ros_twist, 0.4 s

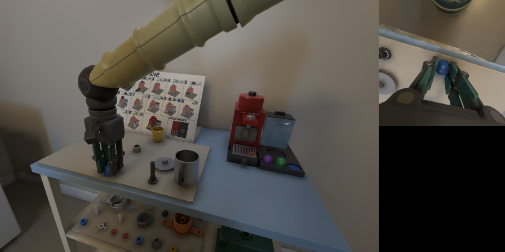R 636 59 35, 0 0 -100, 3 100 0, 26. Camera 279 -238 341, 91 18 -38, 22 -97 7

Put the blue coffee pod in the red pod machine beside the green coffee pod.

twist: {linear: {x: 0.005, y: -0.017, z: 0.047}, angular: {x: 0.00, y: 0.00, z: 0.00}}
gripper: {position: 0.018}
